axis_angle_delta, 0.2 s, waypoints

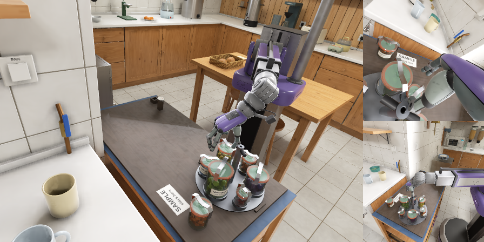R 686 151 190, -1 1 -100, 81 -58 -1, 67, tips 21 7 120, 24 89 123, 6 89 123, -9 31 78, -18 32 70. Base. Camera 1293 390 674, -69 -48 -54, -63 77 11

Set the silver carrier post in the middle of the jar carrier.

position: -2.6 0.7 -0.2; rotation: -0.55 -0.37 0.75 0.9; gripper: 7.5; thumb: -1.1 -0.9 -0.1; index: 0.0 0.0 0.0; middle: 0.0 0.0 0.0; ring: 0.0 0.0 0.0; little: 0.0 0.0 0.0
